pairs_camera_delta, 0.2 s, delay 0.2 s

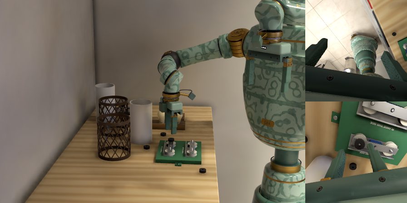R 72 109 1819, 0 96 28, 39 26 -88, 44. L 325 -50 1304, 0 96 28, -64 -22 74, 110. Base. Camera 1593, 0 -96 -28

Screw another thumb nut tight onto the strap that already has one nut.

R: position x=-18 y=-43 z=+91 rotation rx=-0.1 ry=+19.4 rz=+5.7 | L: position x=+0 y=+0 z=+0 | base forward=+0 left=+0 turn_left=+0.0
